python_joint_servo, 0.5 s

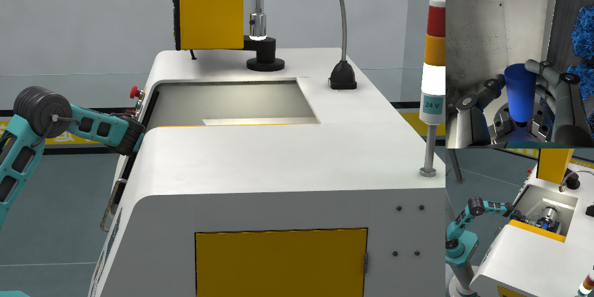R joints -37 33 93 32 -6 -162, 648 271 1149, 91 3 -41, -41 -5 -91, 34, tips 0 -24 121, 19 13 121, 0 25 123, -19 25 123. Camera 529 -1418 1871, 5 94 -35, 100 -5 -1
arm.servo_j([-0.645, 0.568, 1.629, 0.559, -0.104, -2.830])
arm.gripper.move(0.034)
arm.move_thumb(0.000, -0.024, 0.121)
arm.move_index(0.019, 0.013, 0.121)
arm.move_middle(0.000, 0.025, 0.123)
arm.move_ring(-0.019, 0.025, 0.123)

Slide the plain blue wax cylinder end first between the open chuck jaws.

arm.servo_j([-0.667, 0.588, 1.600, 0.577, -0.089, -2.824])
arm.gripper.move(0.019)
arm.move_thumb(0.000, -0.006, 0.116)
arm.move_index(0.019, 0.014, 0.121)
arm.move_middle(0.000, 0.010, 0.119)
arm.move_ring(-0.019, 0.011, 0.120)
